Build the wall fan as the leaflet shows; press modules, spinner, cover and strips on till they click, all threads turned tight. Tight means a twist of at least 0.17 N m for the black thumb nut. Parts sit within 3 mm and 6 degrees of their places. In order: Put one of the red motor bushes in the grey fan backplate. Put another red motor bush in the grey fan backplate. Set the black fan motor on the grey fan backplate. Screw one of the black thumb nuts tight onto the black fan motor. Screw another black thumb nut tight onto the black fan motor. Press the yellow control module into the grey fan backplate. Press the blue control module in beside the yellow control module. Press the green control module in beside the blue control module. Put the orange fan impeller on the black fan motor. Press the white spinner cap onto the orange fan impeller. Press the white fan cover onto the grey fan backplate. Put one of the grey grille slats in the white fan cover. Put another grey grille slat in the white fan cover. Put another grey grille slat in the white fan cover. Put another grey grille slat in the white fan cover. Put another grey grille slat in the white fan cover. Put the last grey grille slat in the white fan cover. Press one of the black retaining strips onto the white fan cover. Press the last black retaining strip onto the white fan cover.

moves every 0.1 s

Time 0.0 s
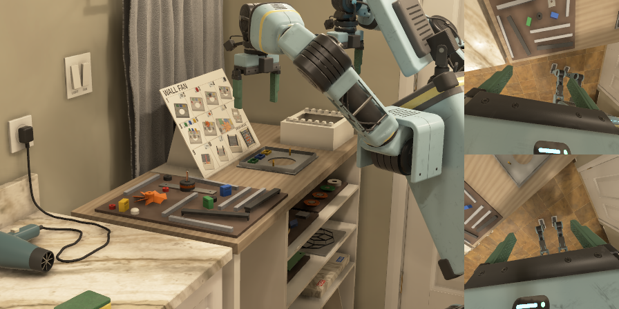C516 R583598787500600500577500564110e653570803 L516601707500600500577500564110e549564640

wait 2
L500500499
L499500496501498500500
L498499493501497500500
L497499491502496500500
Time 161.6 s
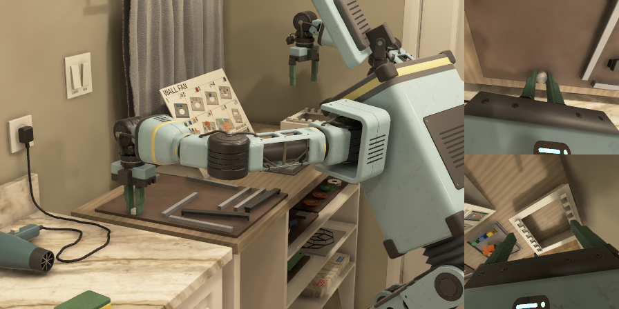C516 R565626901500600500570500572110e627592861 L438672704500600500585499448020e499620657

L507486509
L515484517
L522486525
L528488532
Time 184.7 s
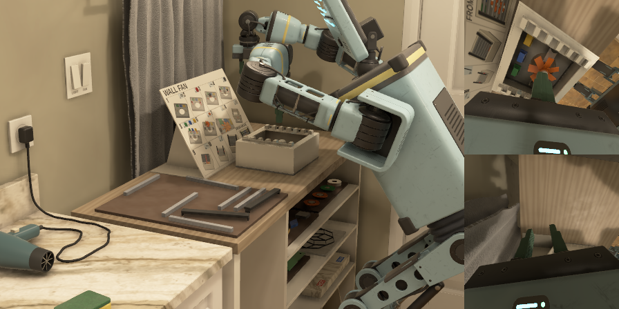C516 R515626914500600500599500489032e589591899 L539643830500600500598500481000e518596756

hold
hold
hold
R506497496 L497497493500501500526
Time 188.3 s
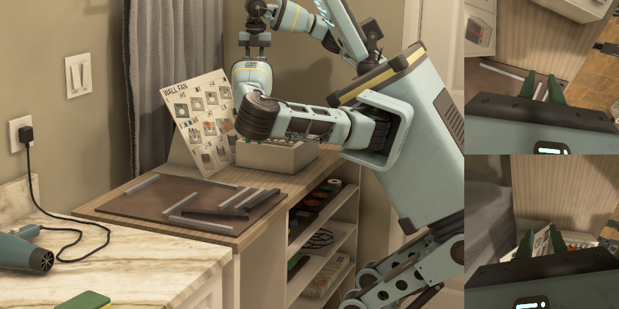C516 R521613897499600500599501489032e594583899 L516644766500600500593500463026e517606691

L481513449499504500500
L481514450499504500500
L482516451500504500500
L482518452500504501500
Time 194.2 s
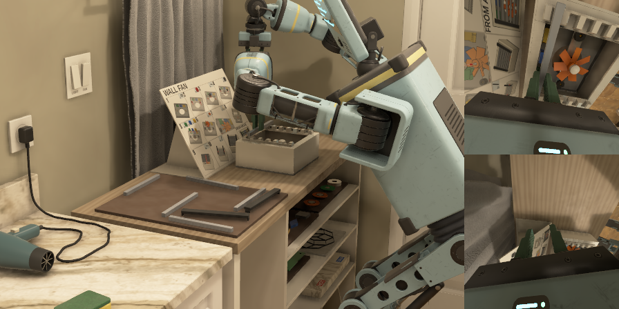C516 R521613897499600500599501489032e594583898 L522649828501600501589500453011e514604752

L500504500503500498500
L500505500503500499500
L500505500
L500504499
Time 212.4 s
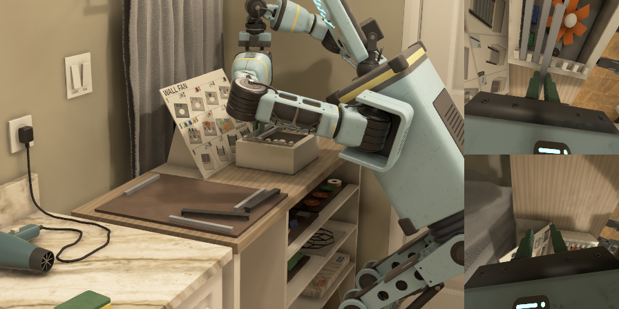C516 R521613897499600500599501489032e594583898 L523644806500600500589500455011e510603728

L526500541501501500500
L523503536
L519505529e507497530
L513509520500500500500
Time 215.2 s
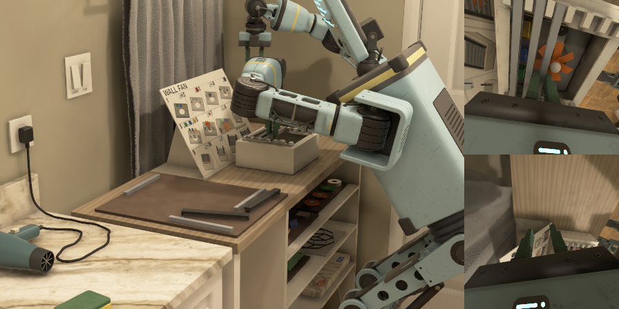C516 R521613897499600500599501489032e594583898 L533653822500600500589500454011e513605748

L500500500500500500510
L500500500500500500504
hold
hold
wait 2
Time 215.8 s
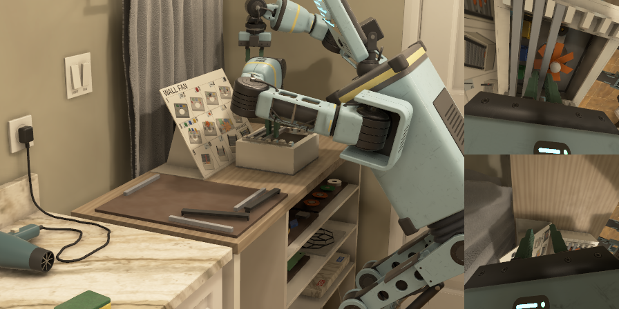C516 R521613897499600500599501489032e594583898 L533653822500600500589500454015e513605748

L500491500
L500482498500500500504
L499476493
L496475484e500486487
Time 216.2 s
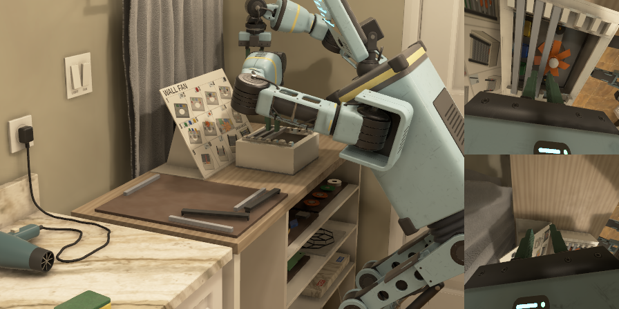C516 R521613897499600500599501489032e594583898 L533646821500600500589500454019e513602747

L492483469e496489470
L489494455
L489501449
L488503448
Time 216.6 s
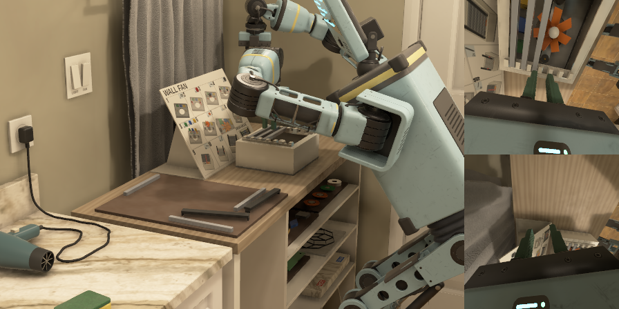C516 R521613897499600500599501489032e594583898 L529642804500600501589501454019e511601729

L488504449
L489505449e504506448
L489507448499501499500
L488507448
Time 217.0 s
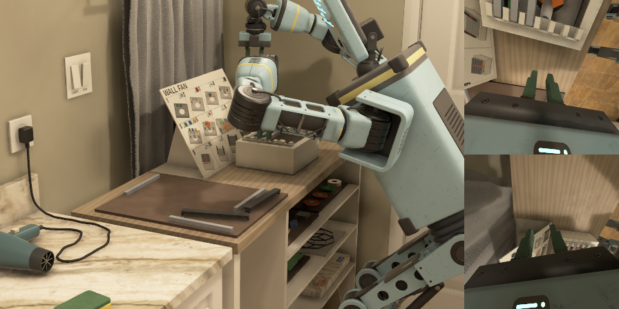C516 R521613897499600500599501489032e594583898 L524644781500600501589500453019e512605706

L488508450
L488509450
L489509450e523510450
L489510449
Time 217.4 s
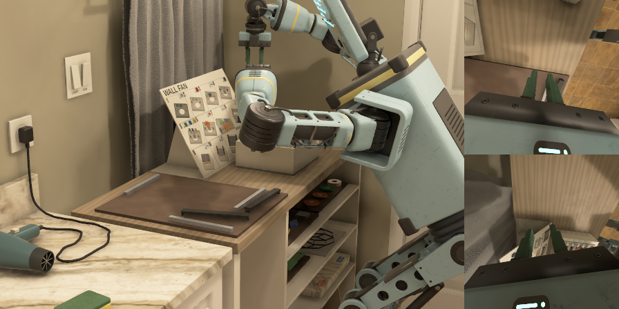C516 R521613897499600500599501489032e594583898 L519648759501600500588500453019e520611683

L488512450
L488514450
L489514452
L490515455
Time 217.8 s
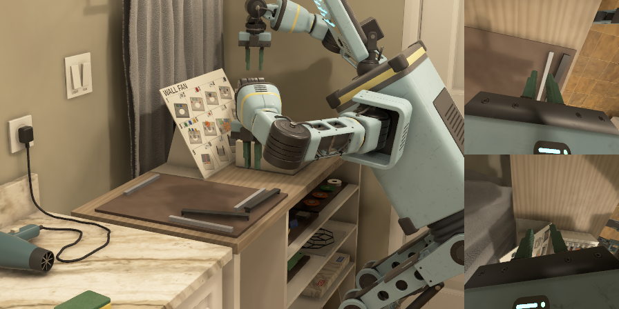C516 R521613897499600500599501489032e594583898 L515654737501600500588499453019e535617665

L491516461
L493517469500501501500
L495516479
L497515488
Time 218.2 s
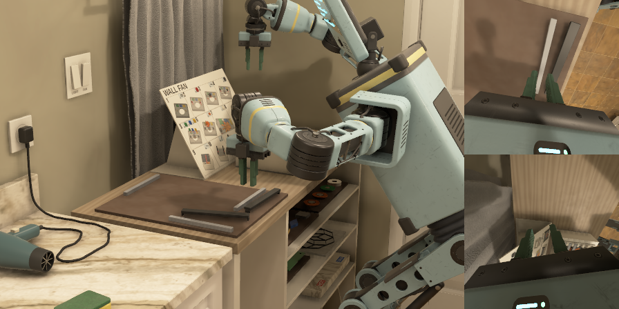C516 R521613897499600500599501489032e594583898 L512661724500600501588500452019e546620656

L499509495
L500503498499499500500
hold
hold
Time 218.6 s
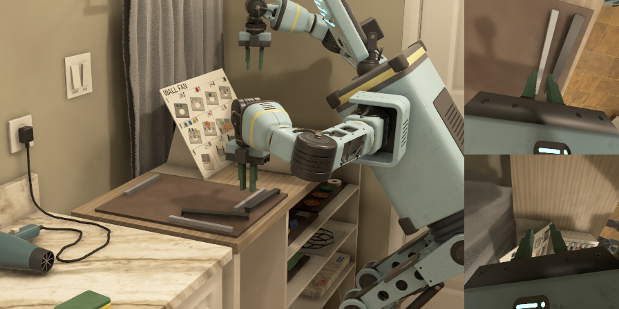C516 R521613897499600500599501489032e594583898 L511663722500600500588500453019e547620655

hold
L500502501
L500504501
L500506500
L500506500
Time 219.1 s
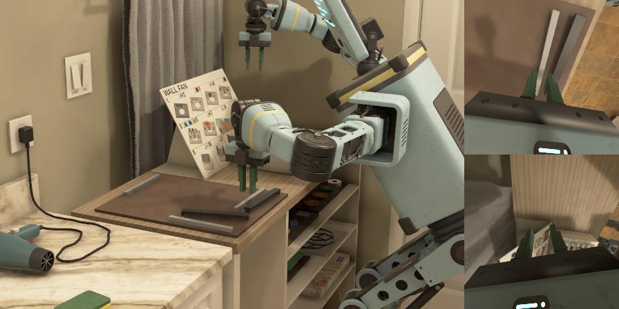C516 R521613897499600500599501489032e594583898 L511665722500600500588500453019e547621655

L500506500
L500506500
L500505500
L500505500
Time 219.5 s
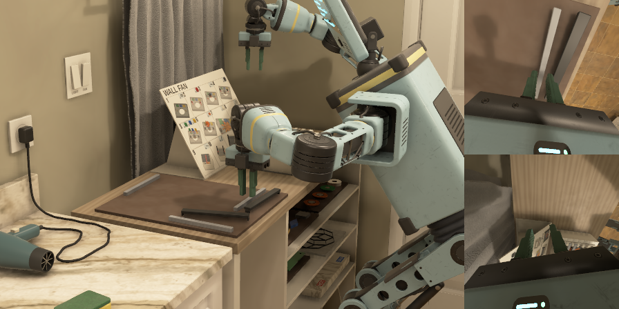C516 R521613897499600500599501489032e594583898 L511667722500600500588500453019e548621655

L500506500
L500506500
L500505500
L500505500
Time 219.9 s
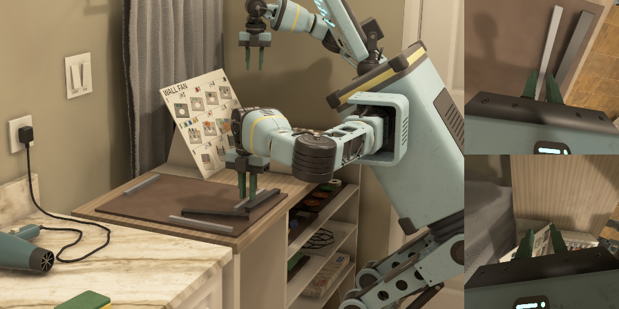C516 R521613897499600500599501489032e594583898 L511670722500600500588500453019e548621655

L500506500
L500505500
L500503500
hold
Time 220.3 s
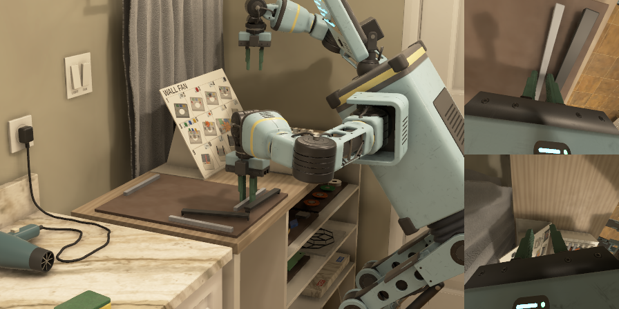C516 R521613897499600500599501489032e594583898 L511672722500600500588500453019e548622655

hold
hold
L500500500500501500481
hold
L500500500500500500500
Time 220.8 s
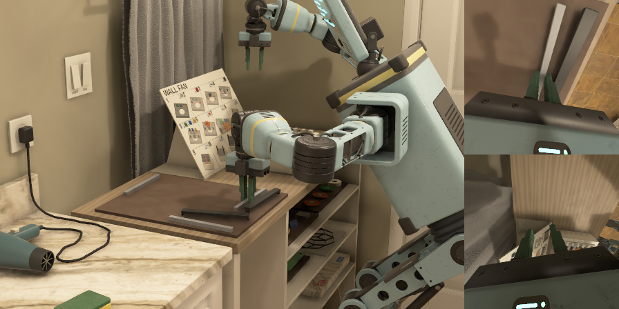C516 R521613897499600500599501489032e594583898 L511672722500600500588500452011e548622655

hold
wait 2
L500491502
L501482504
L503476512
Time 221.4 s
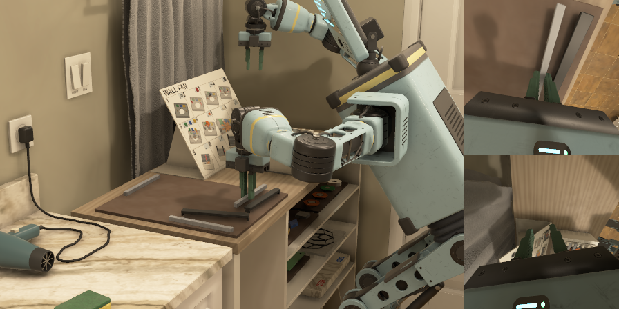C516 R521613897499600500599501489032e594583898 L511668723500600500588500453011e547621655

L506473521
Re501500500 L509473531e474490520
L511474539e469487526
L513477544e466487533
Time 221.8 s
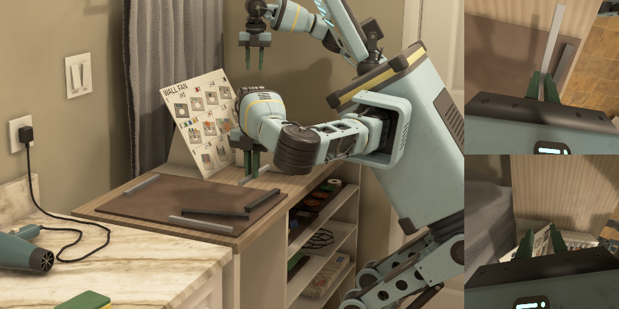C516 R521613897499600500599501489032e594583898 L515656736500600500588500453011e536617663

L514482546e466488537
L514485547e468487539
L514486547501499499500e471486544
L514488548e474486546
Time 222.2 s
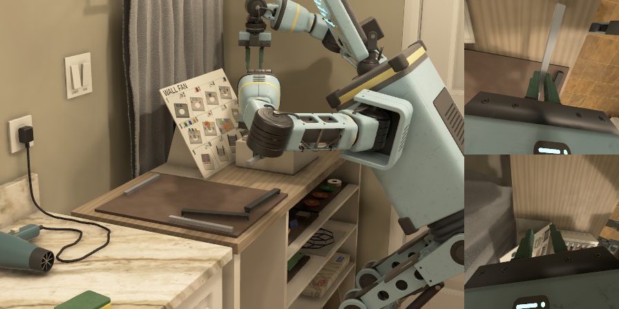C516 R521612897499600500599501489032e594582898 L521649756500600500588500453011e522611681

L514490548e477487549
L514491548e481487550
L514492548e485487551
L514494548e489487552
